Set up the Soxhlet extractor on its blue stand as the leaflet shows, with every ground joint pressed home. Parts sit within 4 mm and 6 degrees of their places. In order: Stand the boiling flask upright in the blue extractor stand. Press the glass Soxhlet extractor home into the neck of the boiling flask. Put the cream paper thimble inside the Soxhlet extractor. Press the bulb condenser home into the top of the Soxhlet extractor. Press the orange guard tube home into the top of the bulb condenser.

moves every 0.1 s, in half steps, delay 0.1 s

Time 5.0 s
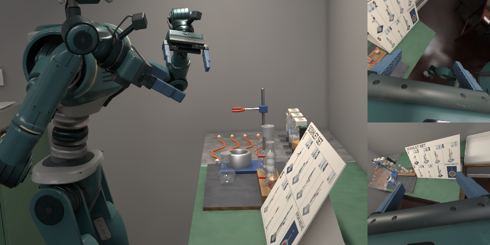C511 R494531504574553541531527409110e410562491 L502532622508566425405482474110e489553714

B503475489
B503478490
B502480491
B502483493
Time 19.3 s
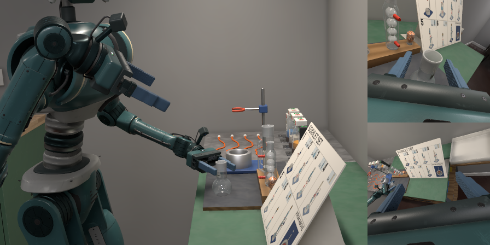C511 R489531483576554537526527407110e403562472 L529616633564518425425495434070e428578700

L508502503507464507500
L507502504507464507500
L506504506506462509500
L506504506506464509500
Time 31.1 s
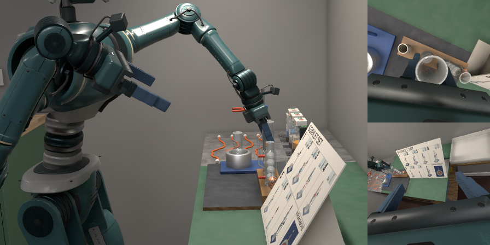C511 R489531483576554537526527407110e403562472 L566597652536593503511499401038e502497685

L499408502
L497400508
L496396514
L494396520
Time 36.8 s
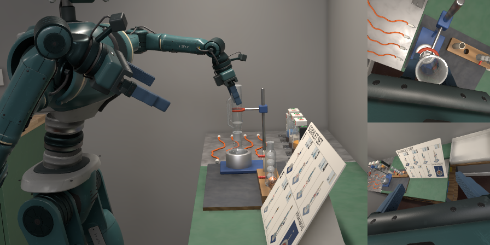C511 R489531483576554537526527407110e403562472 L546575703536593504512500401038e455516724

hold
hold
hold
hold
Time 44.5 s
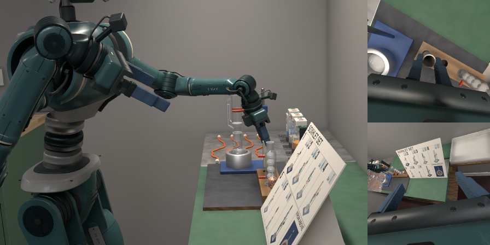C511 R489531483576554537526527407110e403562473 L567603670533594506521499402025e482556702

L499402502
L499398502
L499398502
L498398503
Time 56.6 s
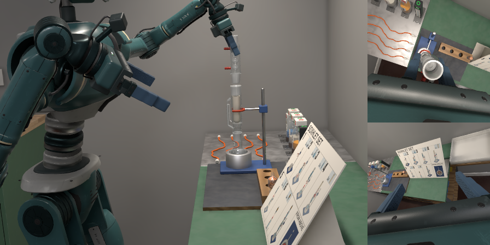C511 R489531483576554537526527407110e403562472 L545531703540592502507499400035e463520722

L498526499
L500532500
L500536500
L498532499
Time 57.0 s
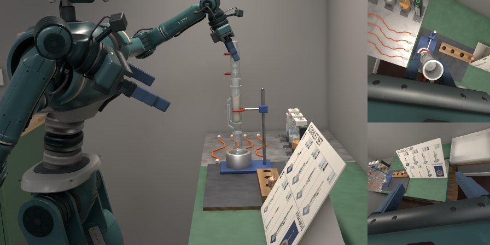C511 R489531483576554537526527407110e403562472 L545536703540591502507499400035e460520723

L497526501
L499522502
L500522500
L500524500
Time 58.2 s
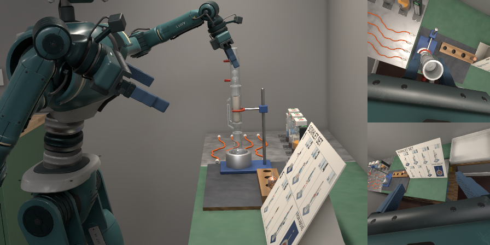C511 R489531483576553537526527407110e403562473 L545541703541591502507499400035e456520724

hold
hold
hold
L502512501
L502502501
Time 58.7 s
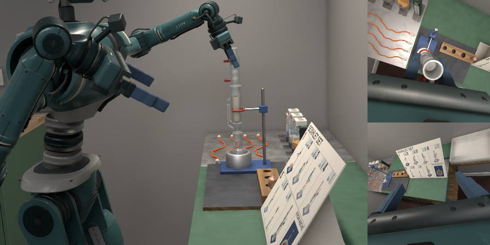C511 R489531483576553537526527407110e403562473 L545541703541591502507499400035e456520724

L503494502
L502486501
L498484499
hold
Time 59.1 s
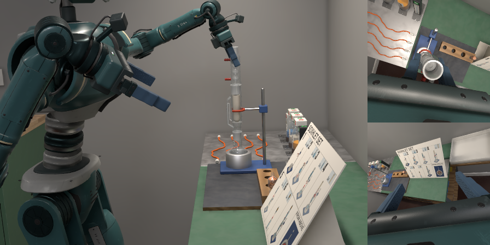C511 R489531483576554537526527407110e403562472 L545540703540592501507498400035e458520724

hold
hold
L500502500
L501506498
L501508498
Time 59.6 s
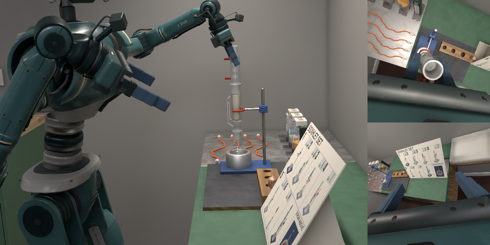C511 R489531483576554537526527407110e403562472 L545540703540592501507498400035e458520724

L500508500500500500525
hold
hold
hold
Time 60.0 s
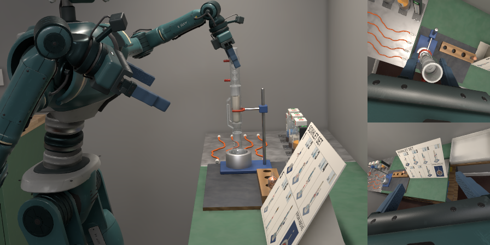C511 R489531483576554537526527407110e403562472 L546541703540592501507498400048e458520724

hold
hold
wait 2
L491476499
L479450498
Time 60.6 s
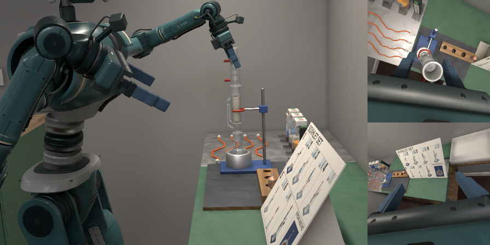C511 R489531483576554537526527407110e403562472 L546541703540592501507498400060e458520724

L469424496
L466412490
L480430458
Re500502500 L500460423e559498479
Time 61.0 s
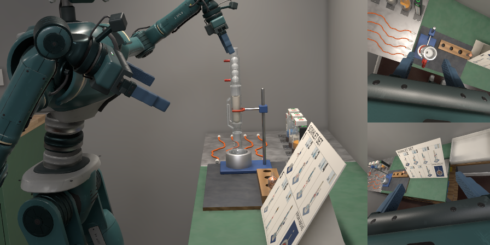C511 R489531483576554537526527407110e403562472 L539526702540592501506498400060e460519723

L519488402500498500500e565498474
L526508395
L526526395
Re500502500 L524536398500502500484e551502469
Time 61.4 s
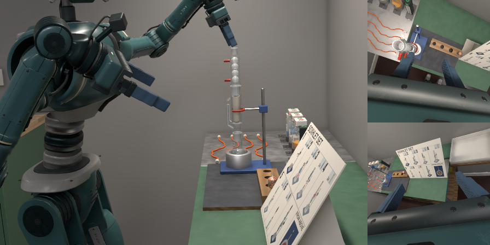C511 R489531483576554537526527407110e403562473 L542522682540592502507498400060e474519717

L520544401499502497500e542502473
L517554406499502497500e540512471
L512566412499504497500
L508574419499504497500
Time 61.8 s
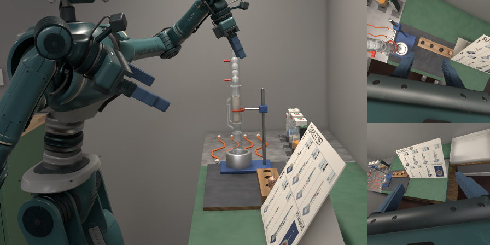C511 R489531483576554537526527407110e403562472 L546531660541591502507499400060e485521710

L504582428499502497500
L501588433501502496500
L499590437501504496500
L497592438499504497500
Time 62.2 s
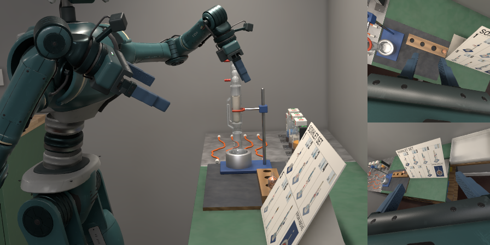C511 R489531483576554537526527407110e403562472 L548549644543590501505499400044e491528705

L498592441499504497500
L498592441501504496500
L498592441501504496500
L500592442501504496500
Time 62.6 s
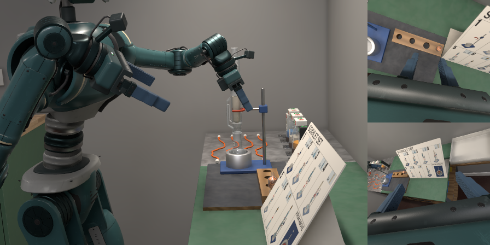C511 R489531483576554537526527407110e403562472 L547570631545589500502499400044e495537699

L507596449
L516600458499502497500e508540467
L524598470
L529592481
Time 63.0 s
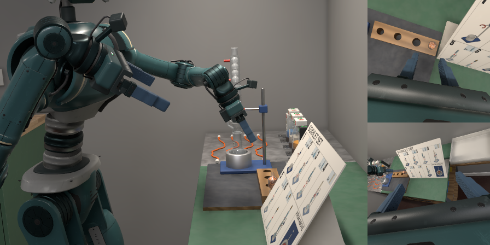C511 R489531483576554537526527407110e403562472 L549591619547588500500500400044e498547690

L525574490
L519550496
L511524498
L503508499
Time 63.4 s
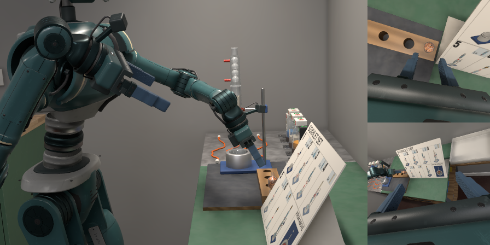C511 R489531483576554537526527407110e403562473 L555607616548588500500500400044e498554685

hold
hold
hold
hold
L514522500
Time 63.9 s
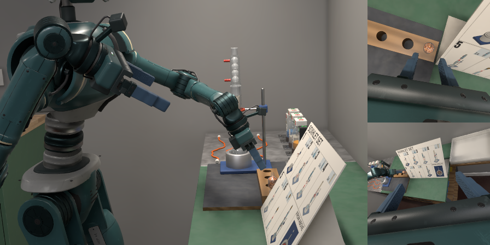C511 R489531483576554537526527407110e403562473 L555609616548588499500499400044e498554685

L528546502
L531558501
L531556501
L526550500
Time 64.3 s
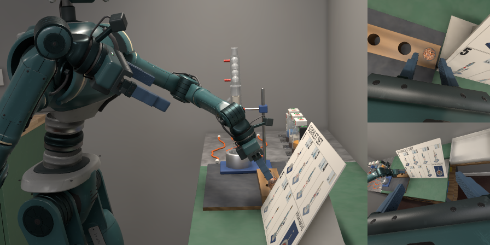C511 R489531483576554537526527407110e403562473 L561618616548588500500500400044e498557682

L522542500
L512524500
hold
hold
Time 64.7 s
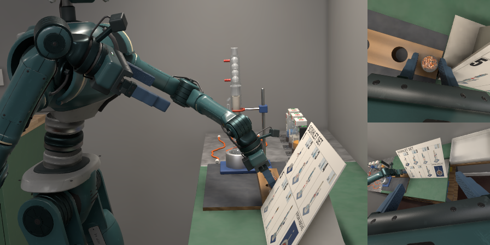C511 R489531483576554537526527407110e403562473 L565626616548588499500499400044e498560678

L500500500500500500460
L501500498500500500460
L499500497500500500460
L500498500500500500466
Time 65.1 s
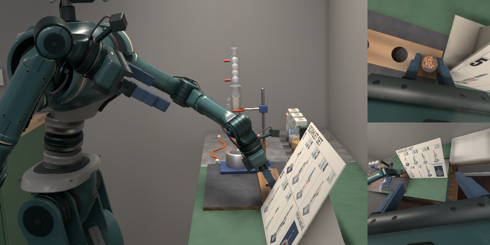C511 R489531483576554537526527407110e403562473 L565626616548588499500499400030e498560678

hold
hold
L500500500
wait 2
L500476500
L500450500
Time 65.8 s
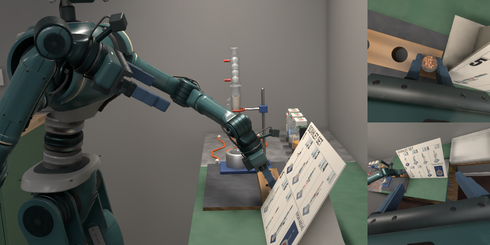C511 R489531483576554537526527407110e403562473 L564625616548588499500499400029e498560678

L500428500e512466518
L502418501500500500500
L501404506
L500396512
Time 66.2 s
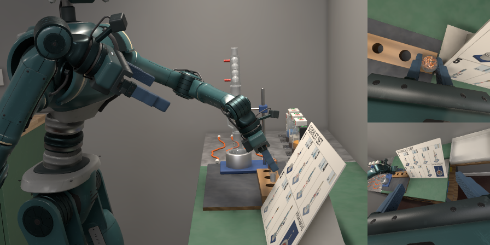C511 R489531483576554537526527407110e403562472 L564608617548588499500499400029e500554681

L497394519
L495396526
L495398530
L495398533
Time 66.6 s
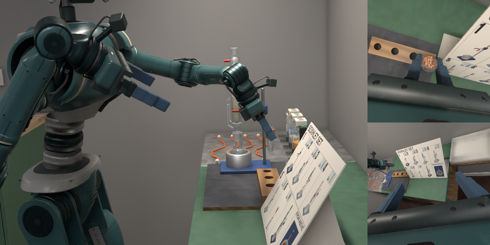C511 R489531483576554537526527407110e403562472 L563585621548588499499499400029e501545687

L496398536
L494400539
L493402543
L492404548e487450530
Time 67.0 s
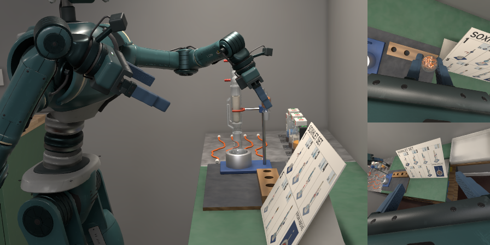C511 R489531483576553537526527407110e403562472 L562563630548588499499499400029e500535693

L491406549e487454527
L491406554e483460525
L490410558
L490414563
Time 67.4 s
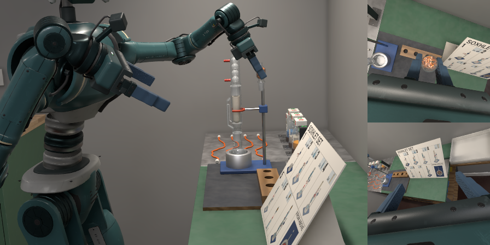C511 R489531483576553537526527407110e403562472 L560541641548588499499499400029e497526699

L488418566
L487418571
L485426577
L485434584500498500500
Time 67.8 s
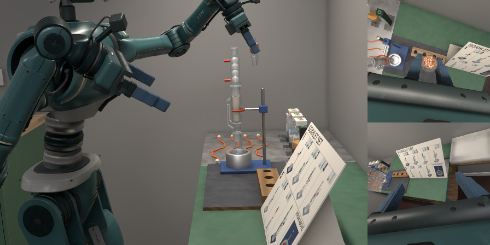C511 R489531483576554537526527407110e403562473 L556523656548588499499499400029e492519704

L483444592
L479456597
L477468600
L478480603
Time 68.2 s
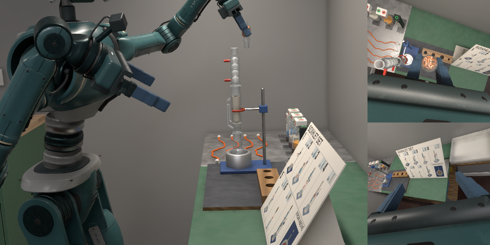C511 R489531483576553537526527407110e403562473 L552512676548588499500499400029e484515711

L478490603
L478498596
L484502576
L490502551
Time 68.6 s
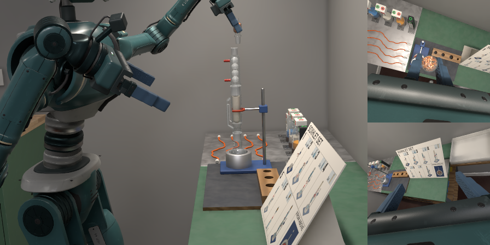C511 R489531483576553537526527407110e403562473 L547510698549587499500499400029e473516718

L495502526502500501500
hold
hold
hold
L498504499
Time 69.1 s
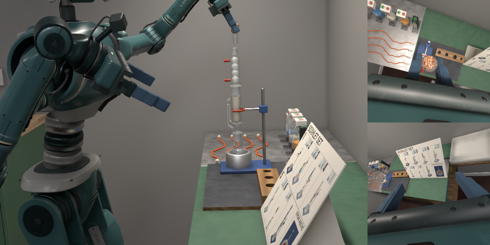C511 R489531483576554537526527407110e403562473 L546511703548588499500499400029e469516719

L496506499
L494508501
L496510499
L496514499
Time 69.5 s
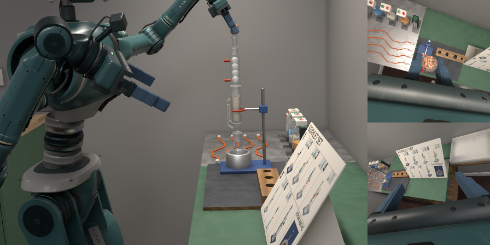C511 R489531483576554537526527407110e403562473 L546512703548588499500500400029e468516720

L497520501
L500526500
L500530500
L498528499
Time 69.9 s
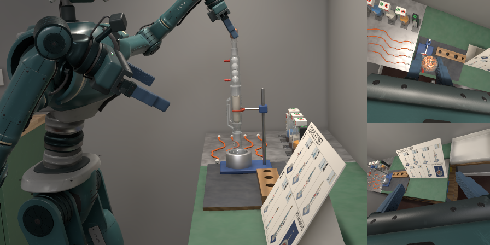C511 R489531483576554537526527407110e403562473 L545516703548588499500500400029e465517721

L498524499
L500522500
L500524500
L502524504
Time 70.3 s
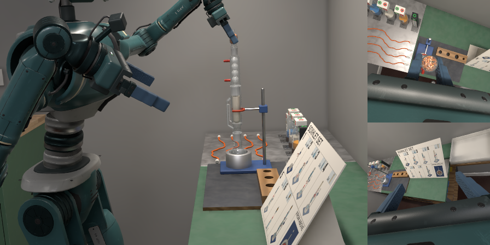C511 R489531483576553537526527407110e403562473 L545520703549587499500499400029e461518723

L505524503
hold
hold
hold
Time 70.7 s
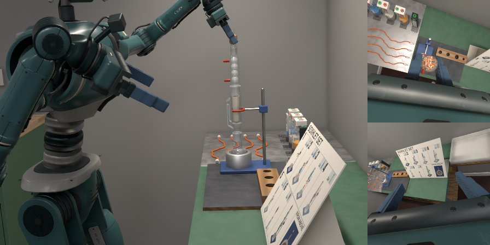C511 R488531483576553537526527407110e403562473 L545520703550587499500499400029e461518723

hold
L505514503
L505504503
L503494502
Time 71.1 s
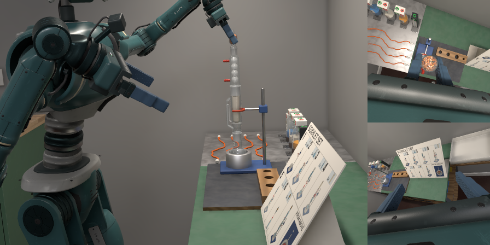C511 R489531483576553537526527407110e403562473 L545520703549587499500499400029e461518723

L502486501
hold
hold
L498496499
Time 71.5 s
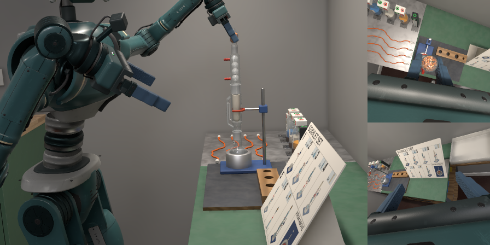C511 R489531483576554537526527407110e403562473 L545519703548588499500499400029e463518722

hold
hold
L500502500
L503506499
L501508498
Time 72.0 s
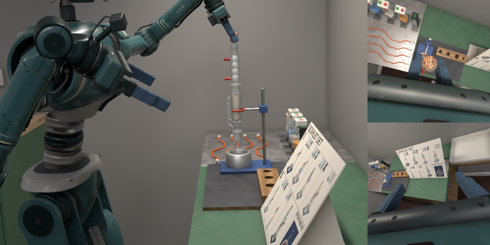C511 R489531483576554537526527407110e403562473 L545519703548588499500499400029e463518722

L498508499500500500525
hold
hold
hold
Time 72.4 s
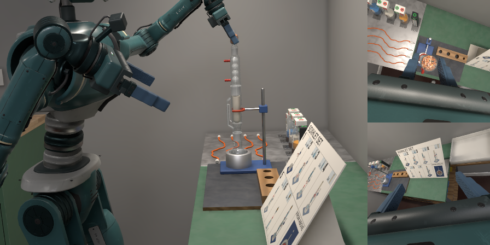C511 R489531483576553537526527407110e403562473 L545520703548588499500499400045e462518722

hold
hold
L500498500
L493484500
L478468500
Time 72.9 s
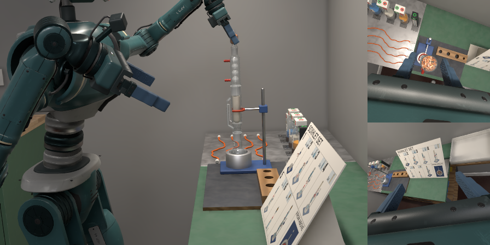C511 R489531483576554537526527407110e403562473 L545520703548588499500499400054e462518722

L457464500500500493500
L437466501500500486500
L422476502499500480500
L418488501499500476500e378504518
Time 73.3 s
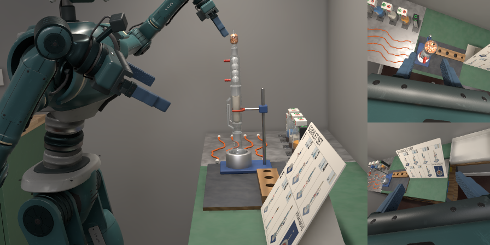C511 R489531483576554537526527407110e403562473 L534513703555584499500499400054e456517724

L421496500499500476500e379512506
L428498500499502480500
L445498500500502486500
L462498499499500490500
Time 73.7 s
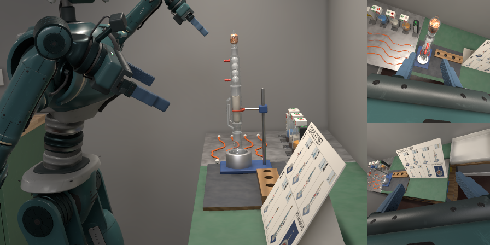C511 R489531483576554537526527407110e403562472 L518512703568573499499499400054e430519726

hold
L496500499
hold
hold
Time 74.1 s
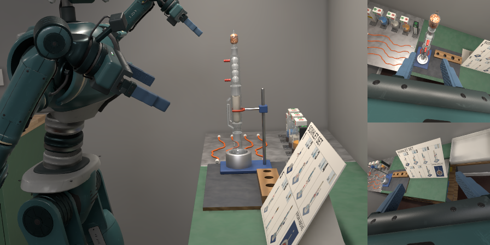C511 R489531483576554537526527407110e403562472 L514512703570571499499499400054e422520725

hold
hold
hold
hold
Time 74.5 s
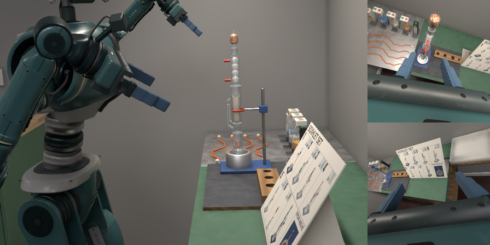C511 R489531483576554537526527407110e403562472 L514512703570571499499499400054e422520725

hold
hold
hold
hold
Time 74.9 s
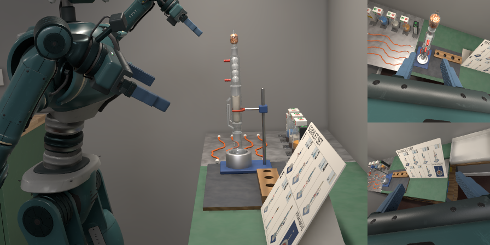C511 R489531483576554537526527407110e403562472 L514512703570571499499499400054e422520725

done
